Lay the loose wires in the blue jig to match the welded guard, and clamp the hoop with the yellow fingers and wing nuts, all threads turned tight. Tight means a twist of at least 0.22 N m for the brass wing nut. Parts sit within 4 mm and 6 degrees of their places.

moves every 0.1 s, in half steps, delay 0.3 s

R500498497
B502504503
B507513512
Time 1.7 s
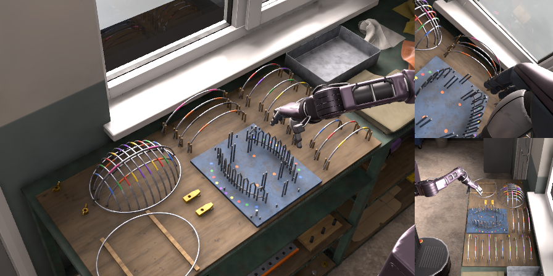C547 R561750484500600500442500582081t513490603i518589604m503590605r489590602l476588586e642699472

R495500496 B513525524
B518538536
B522547545
B526555552
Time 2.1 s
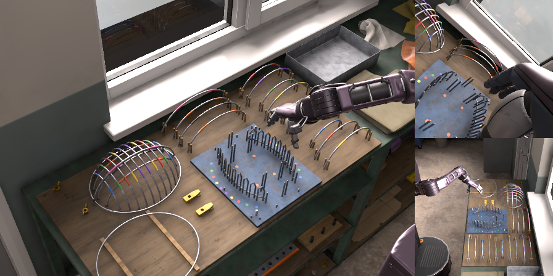C547 R553750481499600500440500580081t513490603i518589604m503590605r489590602l476588586e632699472

B527556553
B526556553
B524552550
B521545543
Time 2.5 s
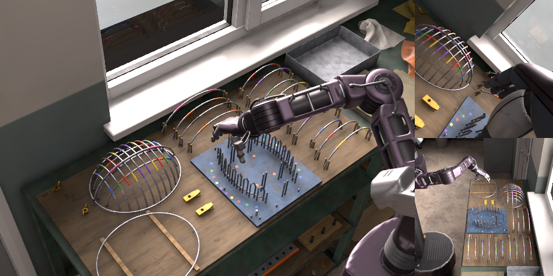C547 R511750465500600500429500570081t513490603i518589604m503590605r489590602l476588586e594699467

B517536533
B512523522
hold
hold
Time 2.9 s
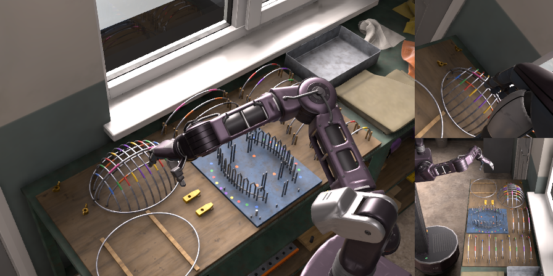C547 R478750446501600500421500561081t513490603i518589604m503590605r489590602l476588586e561699458

hold
hold
hold
hold
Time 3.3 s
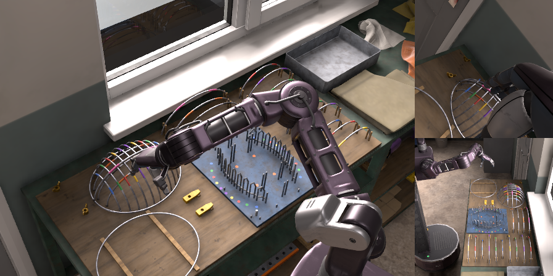C547 R476750444500600500420500560081t513490603i518589604m503590605r489590602l476588586e557699457

hold
hold
hold
Rr500499500
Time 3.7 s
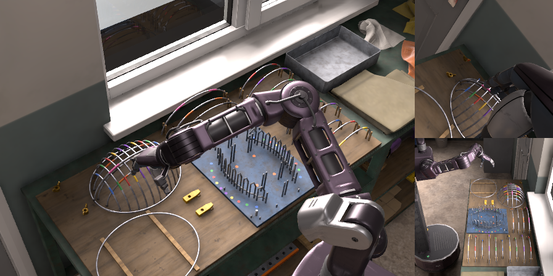C547 R475750443500600500420500560081t513490603i518589604m503590605r489590602l476588586e556699457

Ri501500500m501500500r500483501l501493503
Ri502500500r501456489l503469505
Rm502500500r502448464l506449488
Rr502465456l505455464
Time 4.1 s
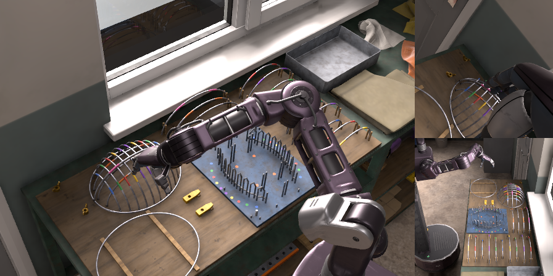C547 R475750444500600500420500560081t513490603i518589604m504590605r489585603l477586587e556699457

Rr501488467l504479461
Rl501497477
Rr500500496l500501493
R500500497500498500500t500505501i500493501m500494500r500500498l500500498
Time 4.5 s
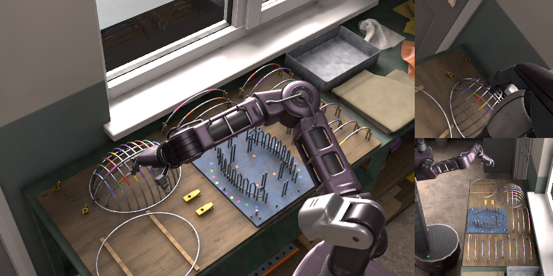C547 R475750444500600500420500560081t513490603i520589604m505590605r492534560l483532558e556699457

R504506501500490500500t500512501i500485501m500488500
R510516503500480500500t500513501m500488500l500500499
R518528510500464500500t500512500i500489500m500488500
R521536515500452500500t500512500i500489500m500488500
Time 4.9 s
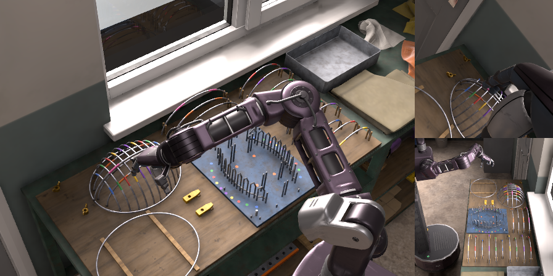C547 R475750444500600500418500558075t513495604i520581606m505584605r491533556l482533551e557700458

R524542518500446500500t500513500i500488500m500488500
R523544516500444500500t500512500i500488500m500488500
R523542516500444500500t500511500m500488500e542534519
R524542518502444501500t500509500i500494500m500495500
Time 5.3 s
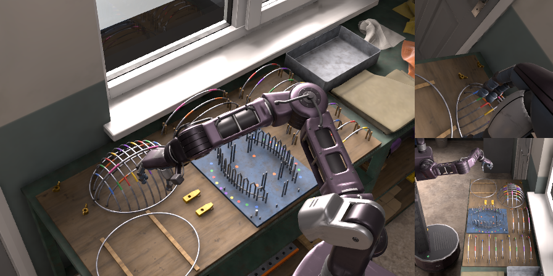C547 R479757447500600500405500531044t513511605i520566606m505568605r491533556l482533550e565707463

R526542516502442501500t500503500m500495500
R526544516500442500500m500499500
R524544518500442500500t500506498i500495499m500494499r500501499l500500499
R524544518500444500500t500501500i500499500m500499500r500501500
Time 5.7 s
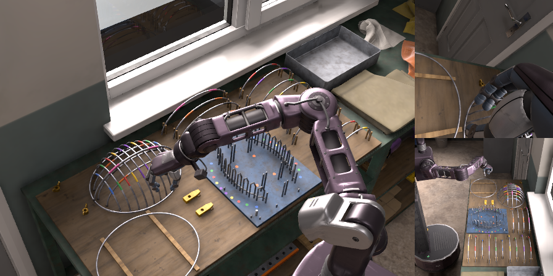C547 R484766451500600500400500493023t513522605i520557606m505558605r491533556l482533550e572714466

R524542518500444500500t500507499i500497499m500496499r500500499
R524544518500442500500t500499500i500502500m500501500r500500501l501500500
R524550518502442501500t500499500
R523560516502444501500t500497501
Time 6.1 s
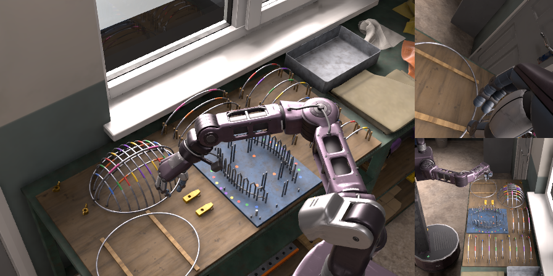C547 R489775454500600500411500455017t513524604i520554605m505554605r492534555l482533550e574724468

R520586514501452498500e475544495
R515604510501462498500e474550491
R509596505502478501500e481548492
R506570499502490501500e487534494
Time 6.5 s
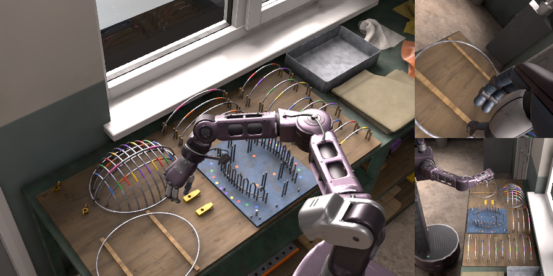C547 R494788458500600500433500426020t513523605i520555605m505555605r492534556l483533550e571733468

R504536498
R501512498
hold
hold
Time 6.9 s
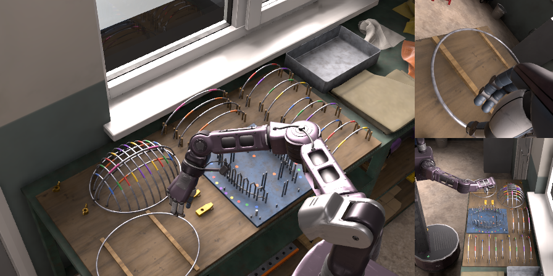C547 R495803459500600500441500419020t513523605i520556605m505555605r492534556l483533550e568740466

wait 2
R501496496
R499496494
R499496494
hold
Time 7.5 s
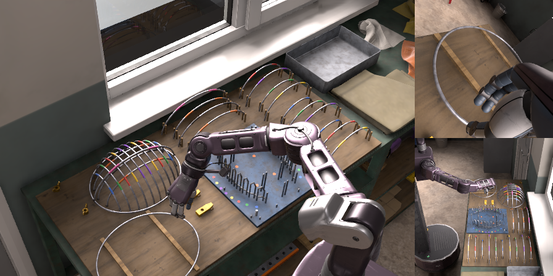C547 R495803459500600500441500419020t513523605i520556605m505555605r492534556l483533550e568740466

hold
hold
R501520498
R501540498
R503550497
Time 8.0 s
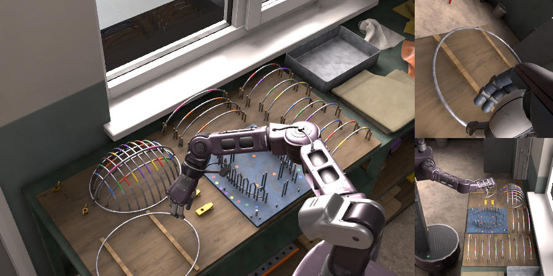C547 R495803459500600500441500419020t513523605i520556605m505555605r492534556l483533550e568740466

R501544498
R503528497
R501512498
hold
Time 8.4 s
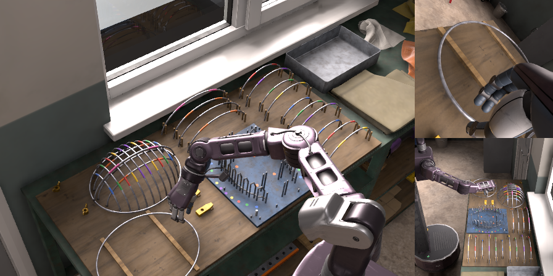C547 R495810459500600500441500419020t513523605i520556605m505555605r492534556l483533550e567745465

hold
hold
Rt500506500i500496500m500495500
hold
Rt500506500i500496500m500495500
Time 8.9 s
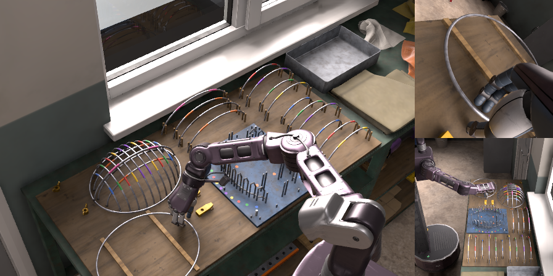C547 R495813459500600500441500419020t513523605i520556605m505555605r492534556l483533550e567746465

Rt500506500i500496500m500495500
Rt500505500i500496500m500495500
Rt500506500i500496500m500499500
Rt500505500i500495500m500501500
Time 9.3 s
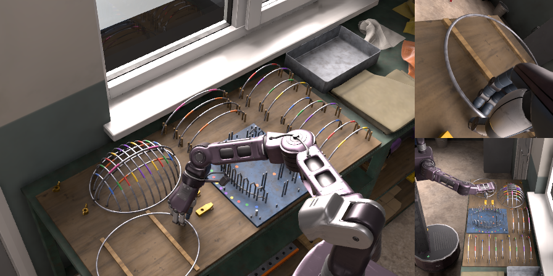C547 R495813459500600500441500419008t513530605i520551605m505550605r492534556l483533550e567746465

Rt500501499i500495500
Rt500505498i500498499m500497499
Rt501510496i499497498m499494498r500500498l500500499
Rt501514495i499496497m499493497l500500498
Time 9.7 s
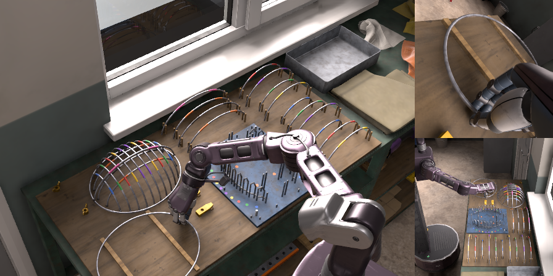C547 R495813459500600500441500419003t513533605i520547606m506549606r492534556l483533550e567746465

Rm500495498r500500497
Rt501508497i499497499l501500498
Rr500500498l501500498
Rr500500498
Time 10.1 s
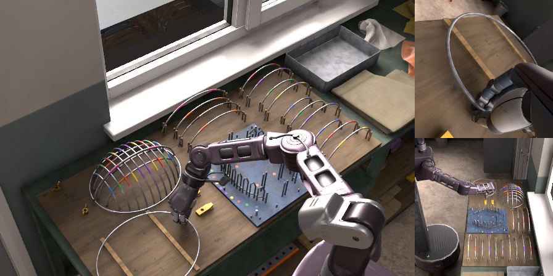C547 R495813459500600500441500419000t513539603i520546604m505545604r492534553l482533548e567746465

Rr500500498l500500498
Rr500500498l500500498
Rr500500498
R499488494499500502500r500500498l500501498
R498468493496500502500r500501498
R495442491493500505500
R490416487489500507500l500501499e511466509
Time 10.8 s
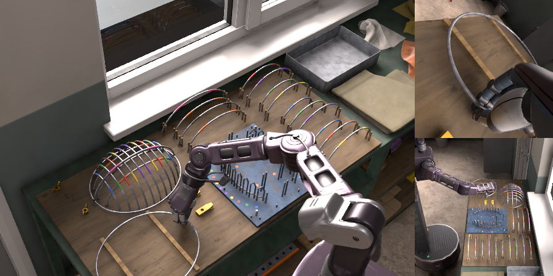C547 R495813459500600500441500419000t513539603i520546605m506545604r492534550l482533545e567746465

R485398480489500507500r500501499e511456509
R477386471488500508500e505456507
R469384462488502508500e500462503
R463384454488502508500r499501499e492458501
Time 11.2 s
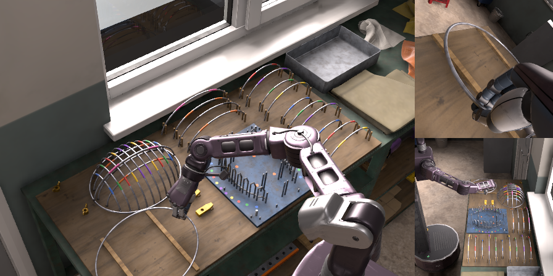C547 R494800457496600495441493419000t514539603i520546605m506545604r492534548l482534543e569739467

R456392446488502508500
R452398439488502508500
R445406431488502508500
R440414425488504508500
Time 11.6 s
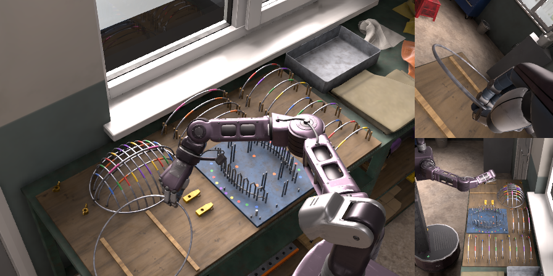C547 R487777450490599487441484421000t514539603i520546605m506545604r492536547l482535543e567731467

R434424420490504510500e447470482
R431432414488504511500e443472478
R428442412488504511500e436478473
R427454409488504511500e435488469
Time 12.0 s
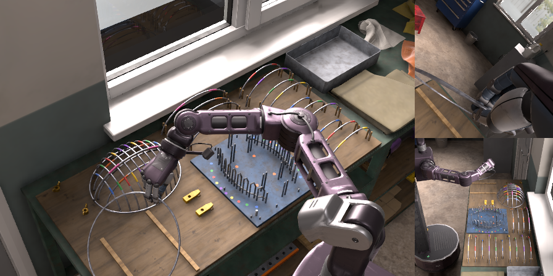C547 R475759436485597479441474424000t514539603i519546605m506545604r491536547l482535543e558725464

R426466410490504510500e434488464
R432478416491504508500
R442486429492504506500
R456490443494502508500
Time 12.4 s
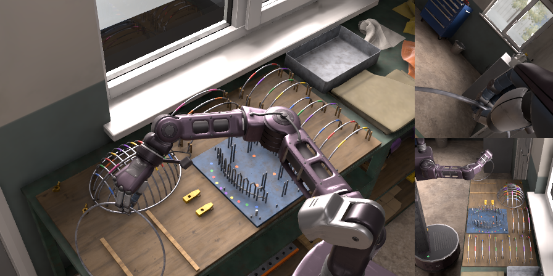C547 R460748418478594472441465427000t513539603i519546605m506545604r491536547l482535543e545722458

R474496466496502505500
R490498484
hold
R501498498
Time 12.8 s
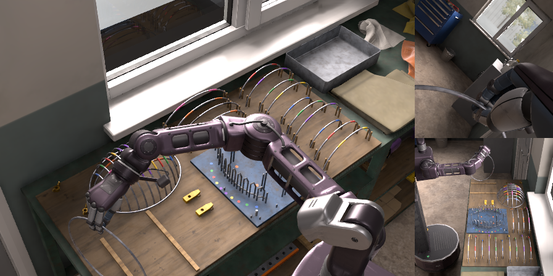C547 R449745405474591468441459430000t513539603i519546605m506545604r491536547l482535543e536722452

hold
R499498494
R500498482
R499498470
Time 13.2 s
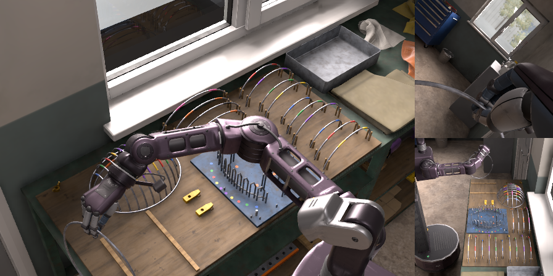C547 R449745405473591468441458431000t513539603i519546605m506545604r491536547l482535543e536722452

R499498473
R500498482
R500492490
R501484496
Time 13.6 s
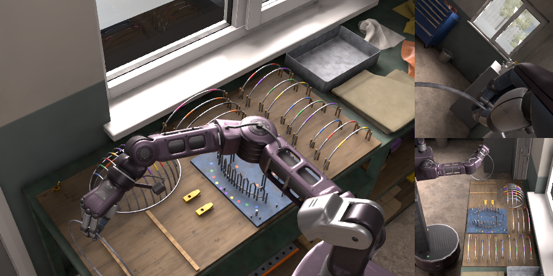C547 R448745401473591468441458431000t513539603i519546605m506545604r491536547l482535543e535721451

R502474501499502502500
R506470505
R511466512500506500500e515470507
R515462520502508501500
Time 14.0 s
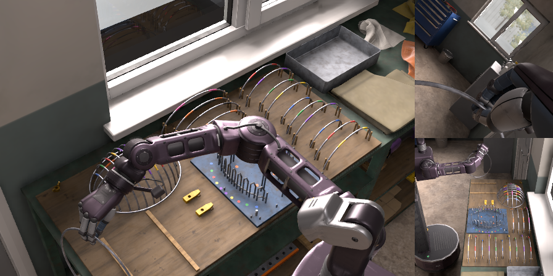C547 R448744400473591468441458431000t513539603i519546605m506545604r491536547l482535543e535720451

R518452528502512501500
R525444536500514500500
R532440550500520500500
R540442562500524500500
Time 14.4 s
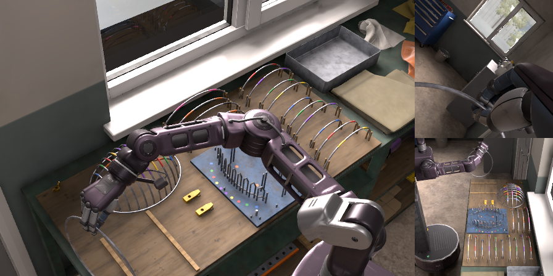C547 R450737404471591469438458434000t513539603i519546605m506545604r491536547l482535543e539714453

R547450578501528498500e578460528
R555460590501532498500e586462527
R561464599500538500500e598468526
R565466606500540500500e599476522
